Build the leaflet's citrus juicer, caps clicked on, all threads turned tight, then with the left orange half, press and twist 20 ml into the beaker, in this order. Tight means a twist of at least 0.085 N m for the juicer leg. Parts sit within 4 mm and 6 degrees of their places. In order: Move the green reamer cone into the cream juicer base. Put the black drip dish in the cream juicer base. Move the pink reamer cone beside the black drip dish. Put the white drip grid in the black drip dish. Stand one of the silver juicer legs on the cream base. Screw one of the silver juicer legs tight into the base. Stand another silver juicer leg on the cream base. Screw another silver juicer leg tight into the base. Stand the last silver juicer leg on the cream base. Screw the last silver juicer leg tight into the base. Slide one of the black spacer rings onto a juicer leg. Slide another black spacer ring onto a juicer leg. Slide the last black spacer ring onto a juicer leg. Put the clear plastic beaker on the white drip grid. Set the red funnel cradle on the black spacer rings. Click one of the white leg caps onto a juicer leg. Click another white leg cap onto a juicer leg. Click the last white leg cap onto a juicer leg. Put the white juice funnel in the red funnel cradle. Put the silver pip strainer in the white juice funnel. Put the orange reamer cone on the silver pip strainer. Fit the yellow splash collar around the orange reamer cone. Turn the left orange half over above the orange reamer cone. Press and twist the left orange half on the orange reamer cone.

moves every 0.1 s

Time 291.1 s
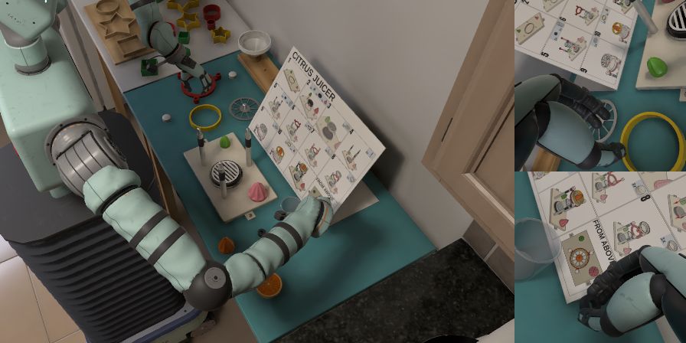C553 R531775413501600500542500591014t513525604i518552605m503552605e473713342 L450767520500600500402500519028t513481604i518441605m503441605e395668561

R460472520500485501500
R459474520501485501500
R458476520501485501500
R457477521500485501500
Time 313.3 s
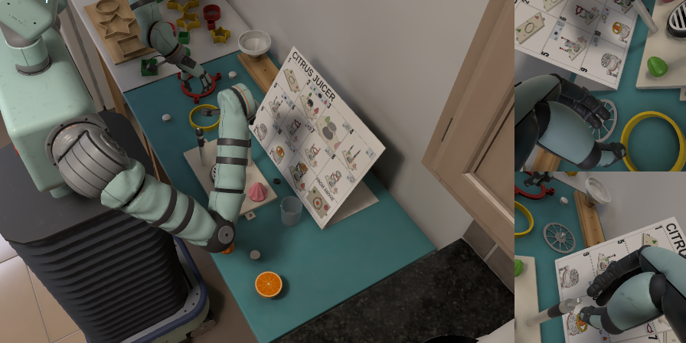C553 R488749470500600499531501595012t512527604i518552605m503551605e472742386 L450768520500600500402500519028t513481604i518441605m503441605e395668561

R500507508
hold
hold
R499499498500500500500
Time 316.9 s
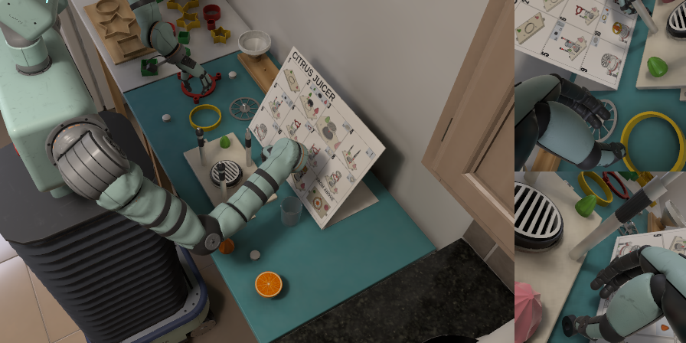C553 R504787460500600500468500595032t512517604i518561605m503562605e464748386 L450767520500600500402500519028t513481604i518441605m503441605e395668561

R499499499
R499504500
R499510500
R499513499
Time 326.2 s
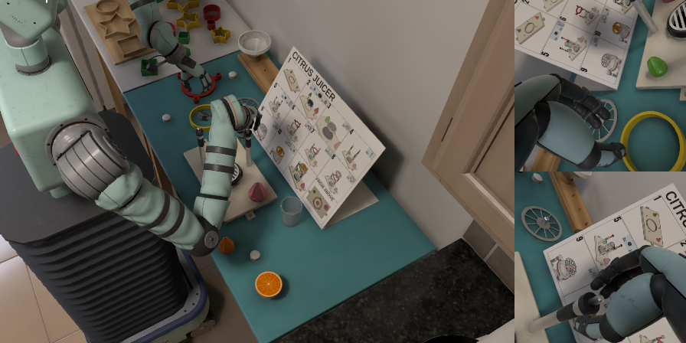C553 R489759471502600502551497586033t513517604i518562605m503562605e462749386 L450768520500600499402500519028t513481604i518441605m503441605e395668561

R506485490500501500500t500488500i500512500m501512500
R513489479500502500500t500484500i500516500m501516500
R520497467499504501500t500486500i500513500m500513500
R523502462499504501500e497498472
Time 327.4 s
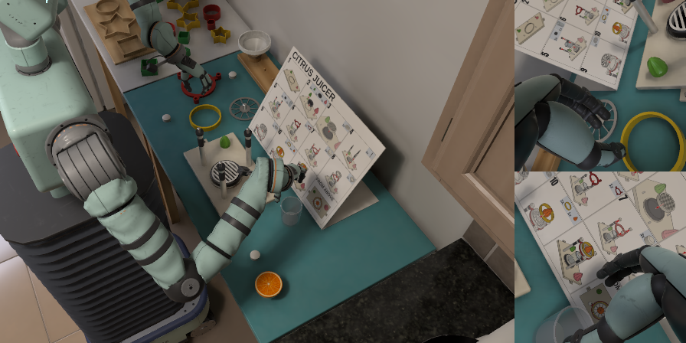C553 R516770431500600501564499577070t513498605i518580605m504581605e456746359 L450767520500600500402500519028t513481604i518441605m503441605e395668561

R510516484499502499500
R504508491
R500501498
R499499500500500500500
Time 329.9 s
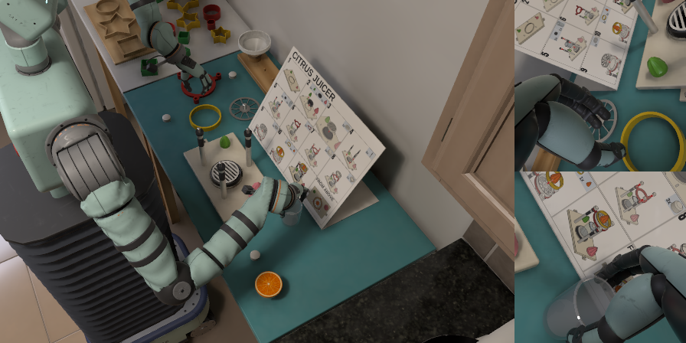C553 R517784428500600500565500576053t513506605i518571605m504571605e451749358 L450767520500600500402500519028t513481604i518441605m503441605e395668561

Ri500497500m500499500
Rt500509500i499495500m500499500
Rt501513499i499492499m500497499
Rm500496499
R499497499t501514498i500490499m500494499
R499489499
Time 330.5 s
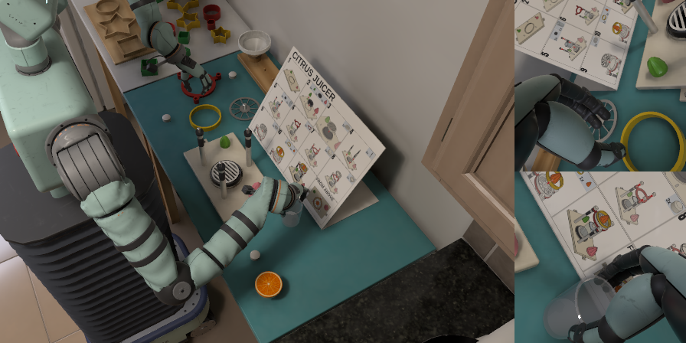C553 R517783428500600500565500576050t513508604i518570605m503571605e451749358 L450767520500600500402500519028t513481604i518441605m503441605e395668561

R498479500500501500500t500514499
R494468504500502500500e508496501
R488459509500503500500e509497503
R479461516500507500500
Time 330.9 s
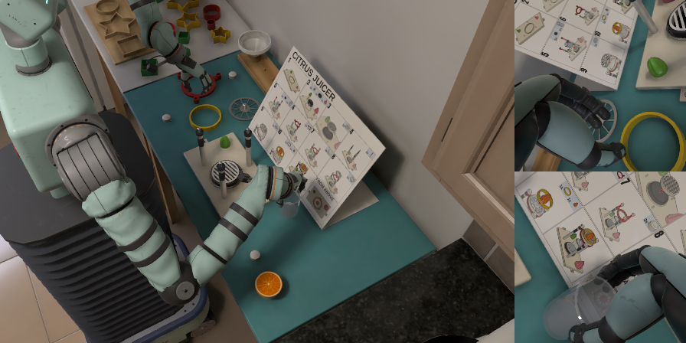C553 R515771430500600500567500574050t512508604i518570605m503571605e454747358 L450767520500600500402500519028t513481604i518441605m503441605e395668561

R470467523500510501500
R464471527500511501500
R462474528500512500500e501511530
R461479529500512500500e497514539
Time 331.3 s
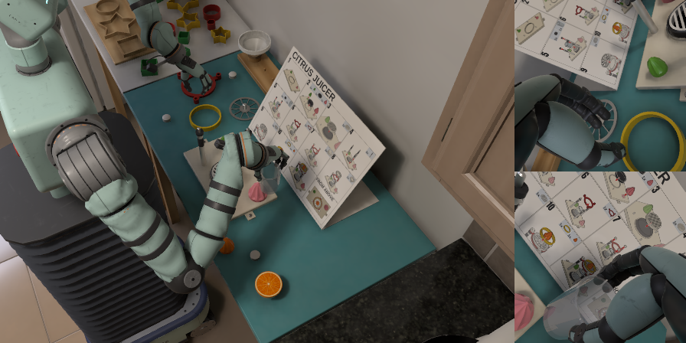C553 R501758440500600500579500562050t512508605i518570605m503571605e455750367 L450767520500600500402500519028t513481604i518441605m503441605e395668561

R461483530500513501500
R460487531500513501500
R459492531500513500500
R460503530500513500500
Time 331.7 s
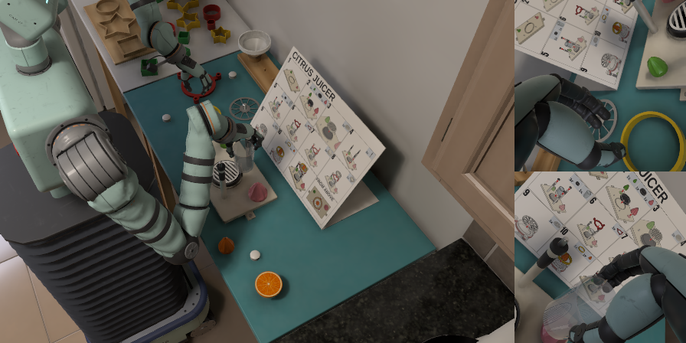C553 R484753454500600500589500545050t512508605i518570605m503571605e449757388 L450768520499600500402500519028t513481604i518441605m503441605e395668561

R464515527500511500500
R474530519500508500500e492503500
R485540510500504501500e506498482
R494536503500502501500e510497480
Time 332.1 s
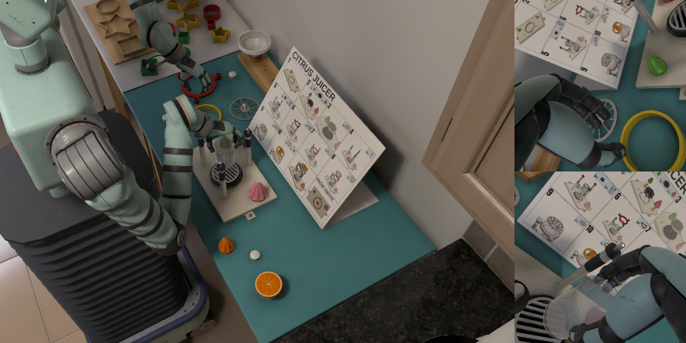C553 R472766463500600500594500533050t512508605i518570605m503571605e443759391 L449768520500600499402500519028t513481604i518441605m503441605e395668561

R498526499
R500514498
hold
hold
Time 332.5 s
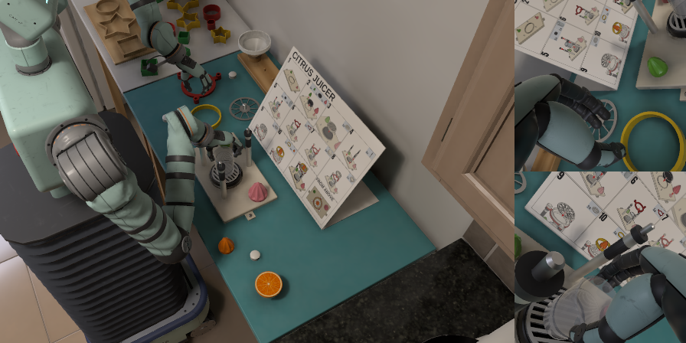C553 R472773463500600500595500533050t512508605i518570605m503571605e445758386 L450768520500600500402500519028t513481604i518441605m503441605e395668561

hold
hold
hold
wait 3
R500500500
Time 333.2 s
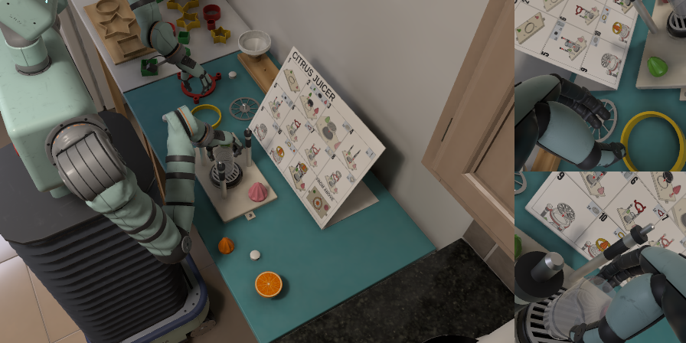C553 R472773463500600500594500533050t512508605i518570605m503571605e445758386 L450768520500600499402500519028t513481604i518441605m503441605e395668561

R500502501500500499500t502514499
R500503500
R499503499
R499503499
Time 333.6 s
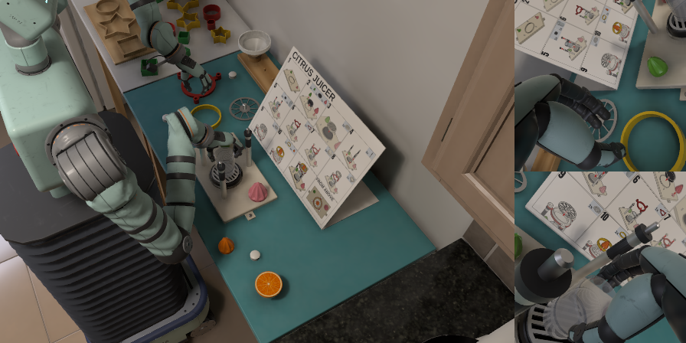C553 R472775463501600500595499533050t513508605i518570605m503571605e446758386 L450768520500600499402500519028t513481604i518441605m503441605e395668561

R499503499
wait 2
Rt500511499i499493500m500496500
Rt500504500i500498500m500499500
Rt500499500i500501500m500501500
Rt500499500i500501500m500501500
Rt500498500i500502500m500502500
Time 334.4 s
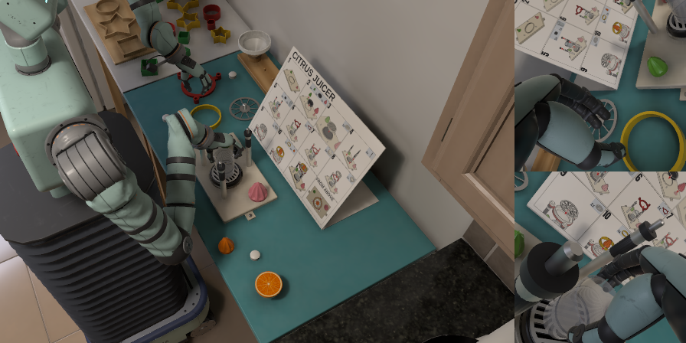C553 R472776463501600500594500533055t513505605i518572605m503573605e446758385 L450768520500600499402500519028t513481604i518441605m503441605e395668561

Rt500498500i500502500m500502500
Rt500494500i500506500m500505500
Rt500493500i500507500m500506500
R500499499t500495500m500505500
hold
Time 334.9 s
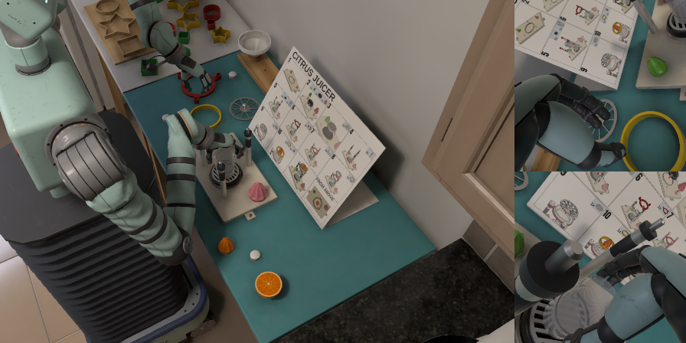C553 R472776463501600500594500533067t513499605i518579605m503579605e446758385 L450768520500600499402500519028t513481604i518441605m503441605e395668561

R499497499 L498499501t500498500i500501500m500501500
R499487499 L495502509500502499500t500495500i500503500
R499475499 L491506519500505499500t500499500i500501500
R499463499e491503521 L486510531500507498500t500495499i500504499m500502500
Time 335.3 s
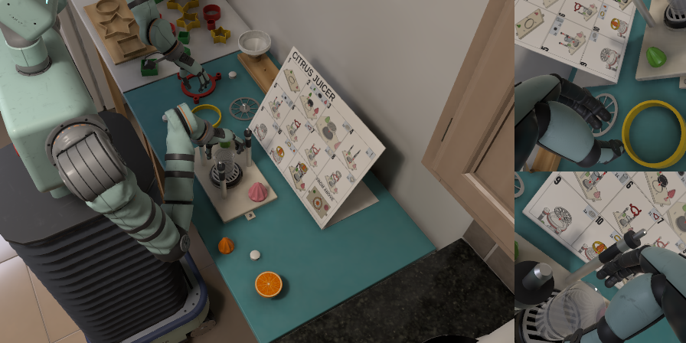C553 R472769463500600500594500533068t513499605i518579605m503579605e444759388 L447770526501600499403501524024t513478604i518442605m503441605e391669563

R501454497e487503529 L482514539499508498500t500501500i500499500m500501500
R505450492500498500500 L480516543499509498500i500499500
R511453484499497499500 L480516544499509498500
R518466473499496499500 L480516544500509498500
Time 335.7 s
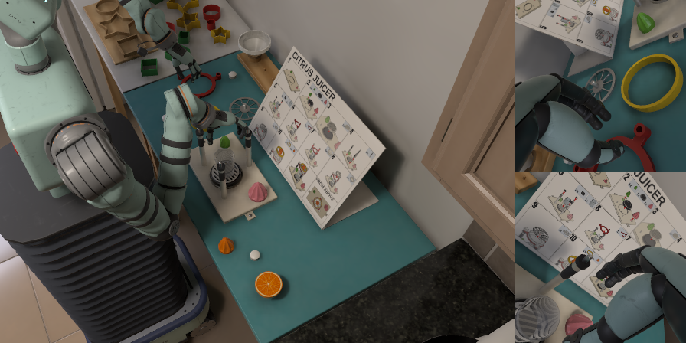C553 R476749458500600500593500536068t513499605i518579605m503579605e437759401 L439777546504600497407504537024t513479604i518442605m503442605e374677569

R525480465499495500500e506499497 L481515543500509498500t500501500
R529495460500494500500e521499469 L481514542499509498500
R530506458500494499500e529496442 L482514540499508498500
R530513458500494499500 L486513530500506498500
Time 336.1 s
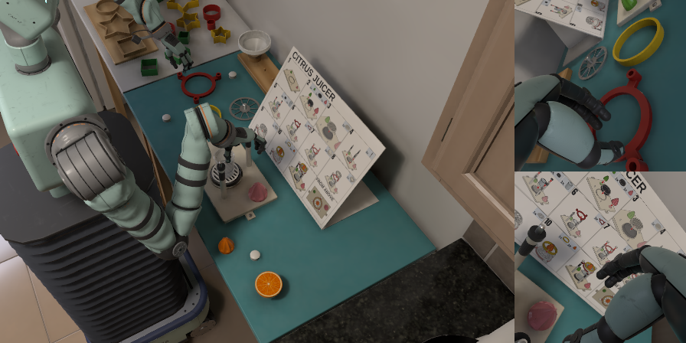C553 R488749442500600500590500544068t513499605i518579605m503579605e444759389 L431784564506600496413507549025t513479604i518442605m503442605e362687570

R528517460500494500500 L490510519500504499500
R527520462500494500500 L495505509
R526523463500494500500 L498501502
R526525465500495499500
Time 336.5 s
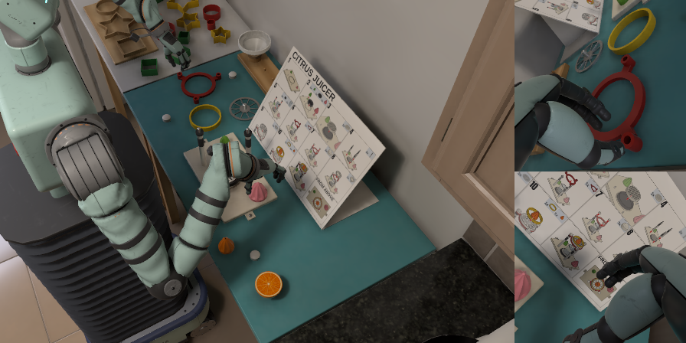C553 R500759425500600500585500553068t513499605i518579605m503579605e446753363 L429787568506600495415508551025t513479604i518442605m503442605e361691569

R524525467501495499500
R519521473501496499500
R513515481500497500500
R506507490500499500500
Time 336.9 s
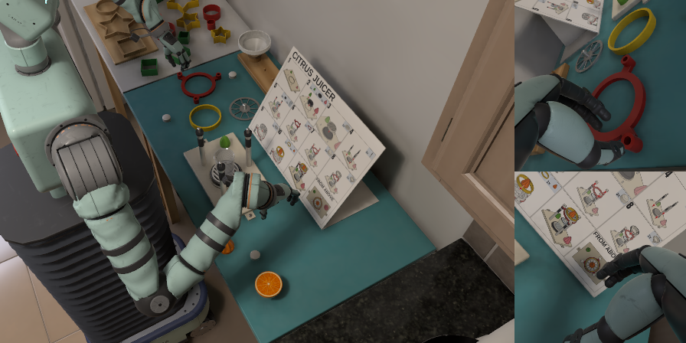C553 R508767415500600500582500558068t513499605i518579605m503579605e442750353 L429787568506600496414508551025t513479604i518442605m503442605e361691569

R501501496
hold
R499499500
hold
hold
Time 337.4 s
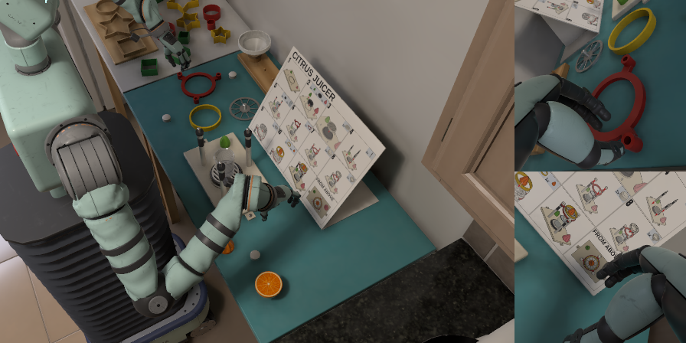C553 R508767415500600500582500557068t513499605i518579605m503579605e441750352 L429787568506600495414508551025t513479604i518442605m503442605e362691569

hold
R499499500 L501499499
hold
L500498499
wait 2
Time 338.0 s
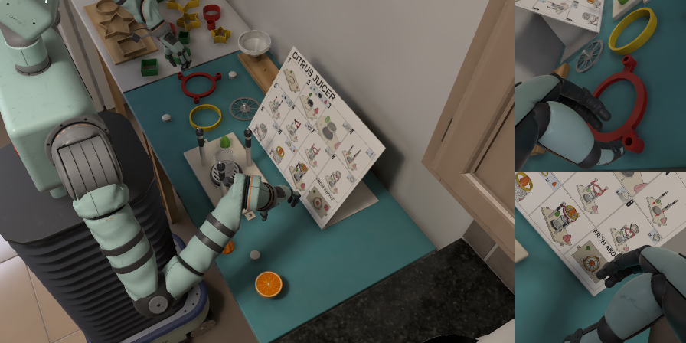C553 R508767415500600500582500557068t513499605i518579605m503579605e441750352 L430787568506600495414508551025t513479604i518442605m503442605e362691569

L498506499500501499500
L498513498
L499515499
L499513499501500500500
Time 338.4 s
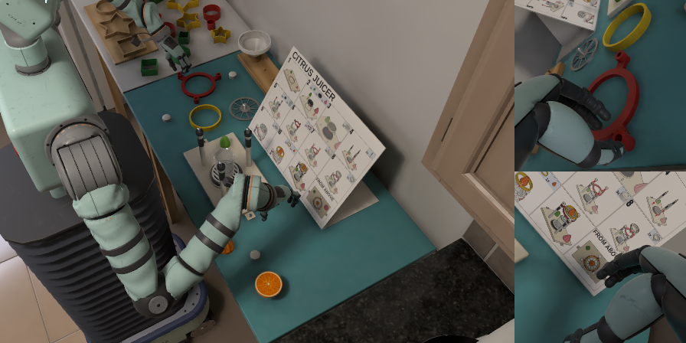C553 R508767415500600500582500557068t513499605i518579605m503579605e441750352 L429792567507600495415509552025t513479604i518442605m503442605e363695569

L499512499
L499510499
L499505499
Lt500498500i500502500m500502500
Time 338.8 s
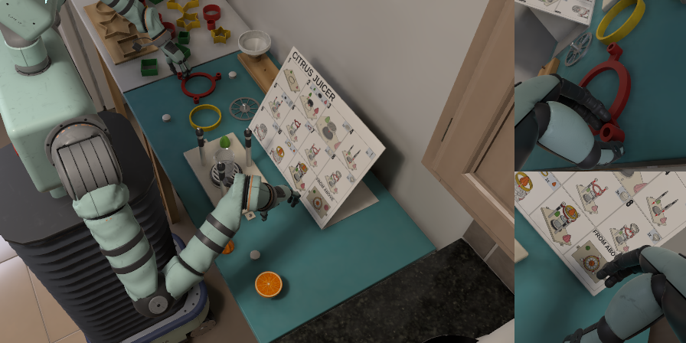C553 R508767415500600500582499557068t513499605i518579605m503579605e441750352 L429796567507600496415508552024t513479604i518442605m503443605e363699568

Lt500496500i500503500m500504500
Lt500496500
Lt500501500i500503500m500504500
Li500504501m500504501
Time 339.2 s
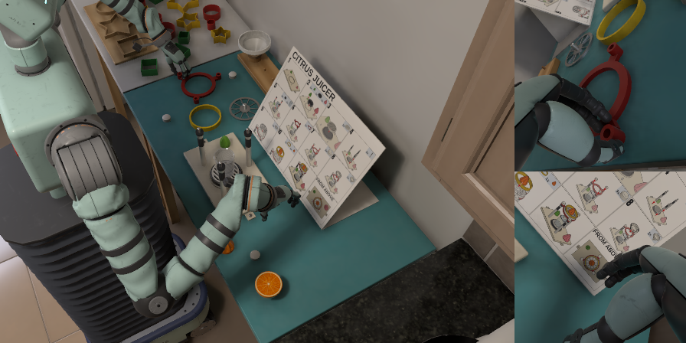C553 R508768415500600500582500557068t513499605i518579605m503579605e441750353 L429796567508600496415509552021t513478605i518444605m503447605e363699568

Lm500504501
Li500505500m500504500
Li500508499m500505500
Li500508499m500505500
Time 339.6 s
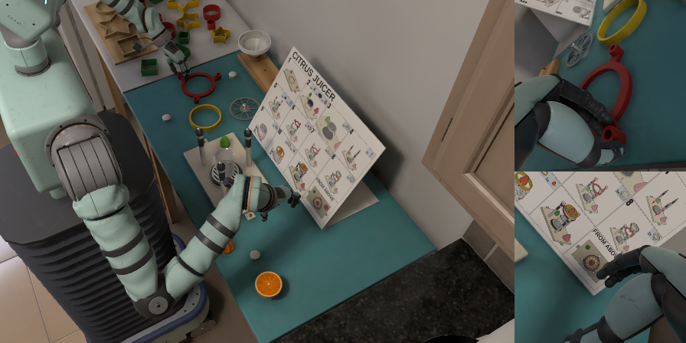C553 R508768415500600501582500557068t513499605i518579605m503579605e441750352 L430795567508600495415509552018t513480604i517446606m503452605e363699568

Li500509499m500505500
Li500509499m500505500
Li500510499m500502500
Lt500495499i500507498m500501499
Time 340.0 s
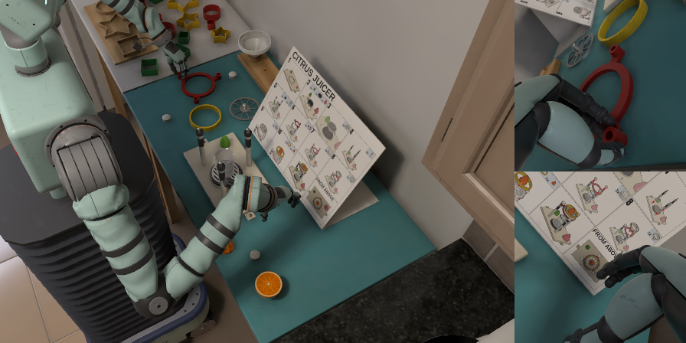C553 R508768415500600501582500557068t513499605i518579605m503579605e441750352 L430795567508600495415509552016t513480605i518449607m503455606e363699568

Lt501490498i500508496m500502498
L496502501i500509496
L497494500t501489498i499509497m501505498
L499482499t500489497m501506498
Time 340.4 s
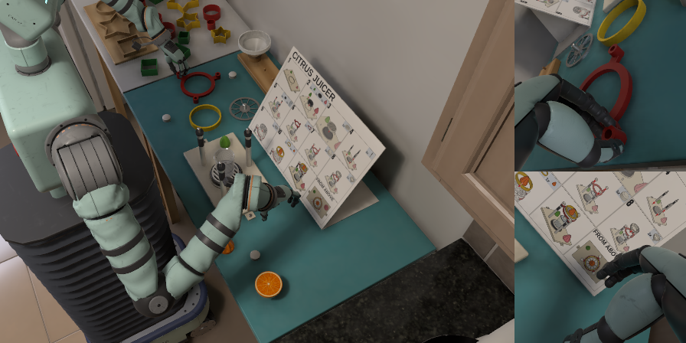C553 R508767415500600500582500557068t513499605i518579605m503579605e441750352 L429794567507600496415508552011t513477604i518453606m503455605e363698569

L501466494t500488497
L503456485t500487497i500508497m500507497
L506455475499500499500t500487497m500508496
L508458467499500498500t501486497i499511496m501509496
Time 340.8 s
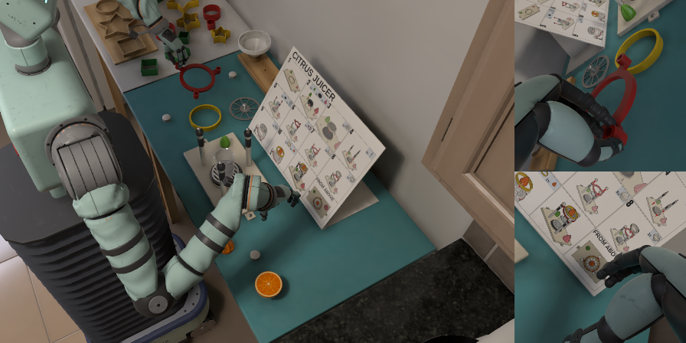C553 R508767415500600500582500557068t513499605i518579605m503579605e441750352 L431777560508600496415509551010t513476604i519452606m503456605e360684570

L509461462498501498500
L510463461498501498500
L510463461
L510464461498500499500
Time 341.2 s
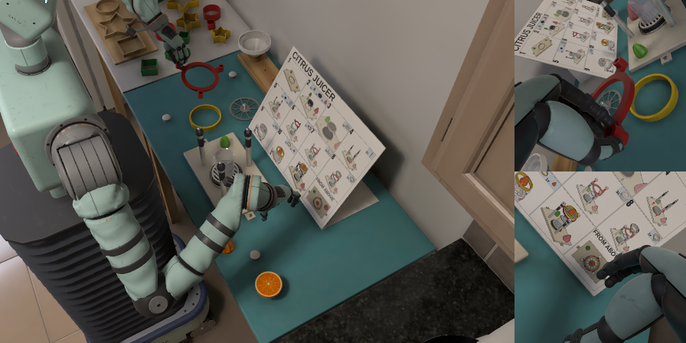C553 R508767415500600500582500557068t513499605i518579605m503579605e441750352 L436761543510599495415511552009t514476604i518451606m504457605e361671568

L510465459498500498500t500486496i499512495m500506497
L511468457
L512471455498501498500
L512475453498501498500
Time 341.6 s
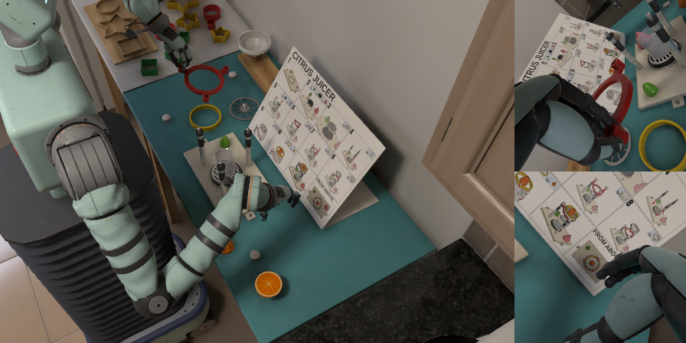C553 R508767415500600500582500557068t513499605i518579605m503579605e441750352 L441748524513599492416515552009t514476604i518451606m503458605e369658565

L512481452499500498500
L512485451499500498500
L512490450498500497500
L512494449498500497500e546498482
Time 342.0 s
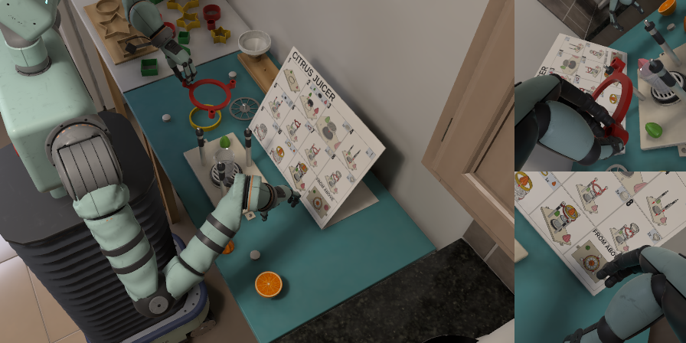C553 R508767415500600500582500557068t513499605i518579605m503579605e441750352 L447743503515598491416518551009t514476604i518451606m503457605e387650559

L512499449498500497500e550502479
L513502450e550508475
L513504450498501497500e548512472
L512505452498501497500
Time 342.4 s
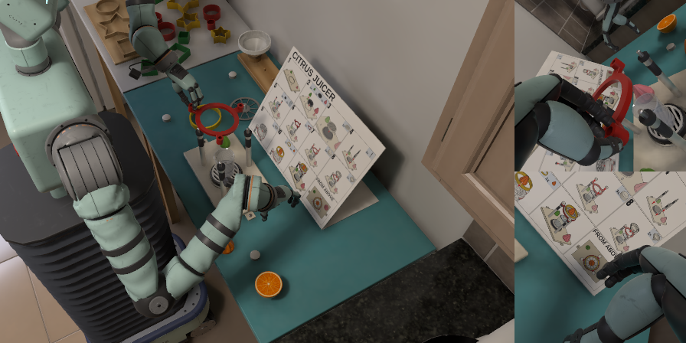C553 R508768415500600500582500557068t513499605i518579605m503579605e441750352 L453745481518598489417521551008t513475604i518451606m503459605e409652547

L509507463
L505509477499500498500
L502506490
hold
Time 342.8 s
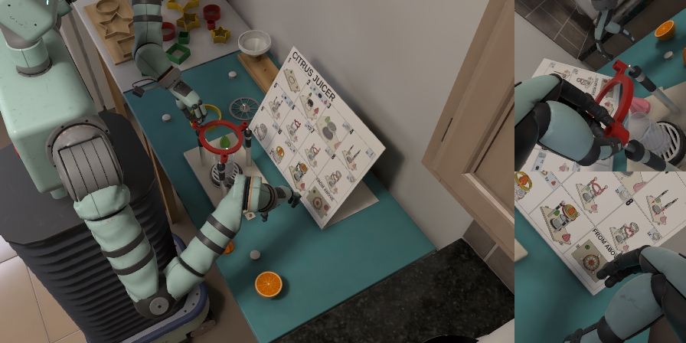C553 R508768415500600500582500557068t513499605i518579605m503579605e441750352 L455749472519598489417522551008t513475604i518451606m503459605e420658540

L498498500499500499500
hold
hold
hold
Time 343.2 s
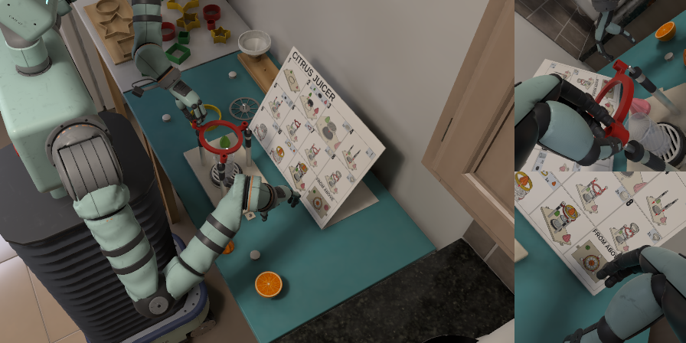C553 R508768415500600500582500557068t513499605i518579605m503579605e441750352 L455748472520597488417523551008t513475604i518451606m503459605e420658540

hold
L499499501
L498499502
hold
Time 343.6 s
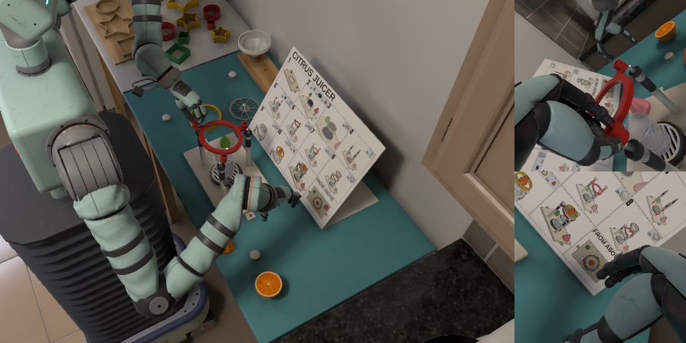C553 R508768415500600500582500557068t513499605i518579605m503579605e441750352 L455749472519597488417523551008t513475604i518451606m503459605e420658540

hold
hold
L499493500
L499488500i499513495m500503498
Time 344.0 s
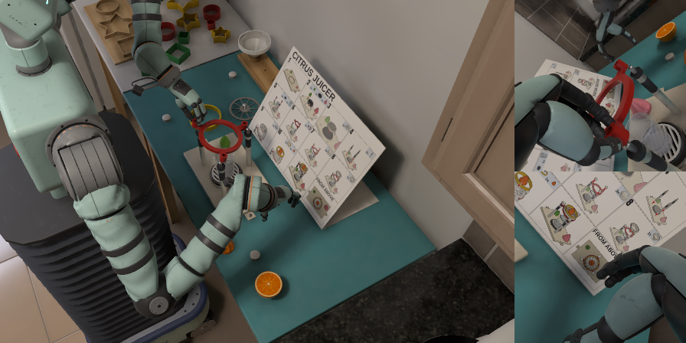C553 R508768415500600500582500557068t513499605i518579605m503579605e441750352 L455747472519597488417523551008t513475604i518451606m503459605e419657540

L498487501
L498488501e496488498
L499492500
hold
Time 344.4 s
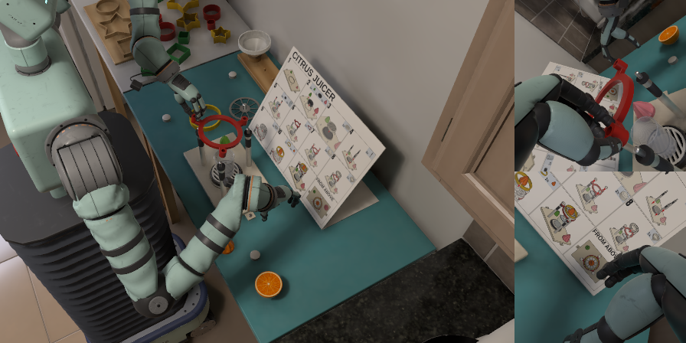C553 R508767415500600500582500557068t513499605i518579605m503579605e441750352 L455743472520597488417523551008t512475604i518451606m503459605e418653540

hold
hold
L499500501500501497500
L498501501500502495500
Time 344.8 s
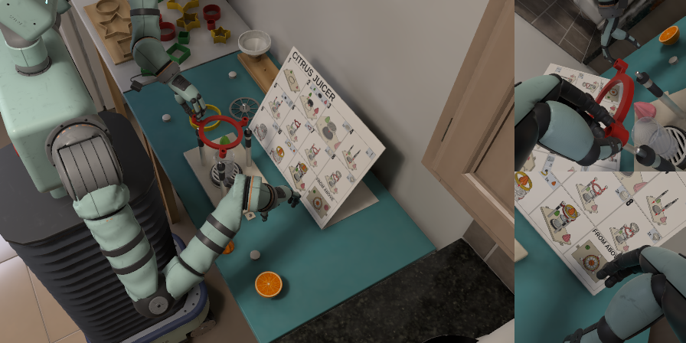C553 R508768415500600501582500557068t513499605i518579605m503579605e441750352 L455744472522597488418525552008t512475604i518451606m503459605e418654540

L498502501500503495500
L499502501500503495500
L499502501500502494500
L499503501500502494500
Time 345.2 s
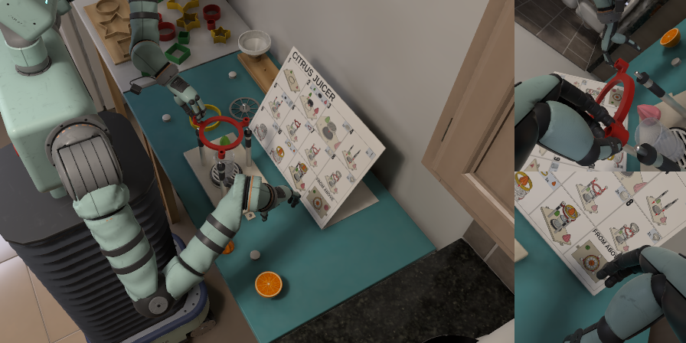C553 R508768415500600500582500557068t513499605i518579605m503579605e441750352 L456746473529595488422531555008t512475604i518451606m503459605e417659543

L499503500500503495500
L499502500500503495500
L498502501500502495500
L498503501500502494500
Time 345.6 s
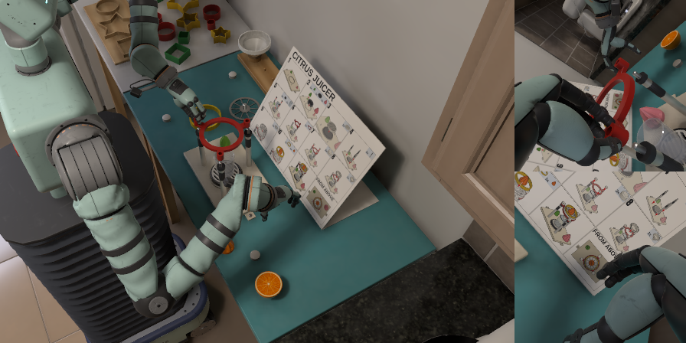C553 R508768415500600500582500557068t513499605i518579605m503579605e441750352 L456747473535593487427536558008t512475604i518451606m503458605e417663545

L499503501500503494500
L499502501501503495500
hold
hold
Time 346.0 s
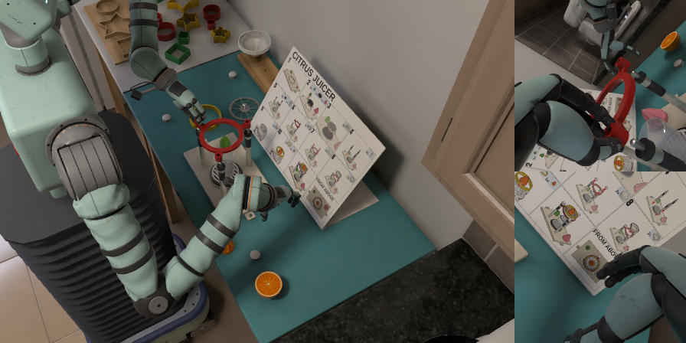C553 R508767415500600500582500557068t513499605i518579605m503579605e441750352 L456749473540591487431539561008t512475604i518451606m503458605e416667547

hold
L499502500499499498500e502506499
L499505500499498498500
L498505500
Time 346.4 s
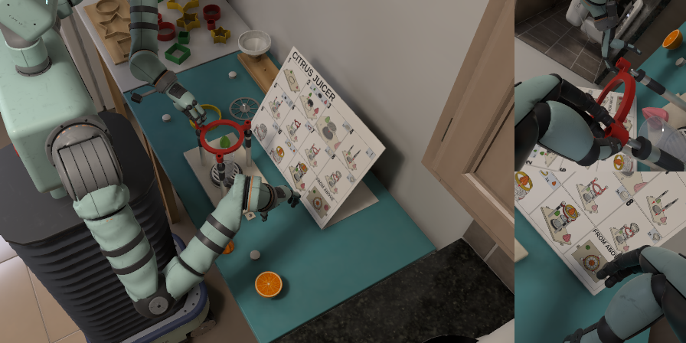C553 R508768415500600500582500557068t513499605i518579605m503579605e441750352 L456750473541590487430541559008t512475604i518451606m503458605e417669547

L498503500
L499503500
L499503500500500501500
L499502499501500502500
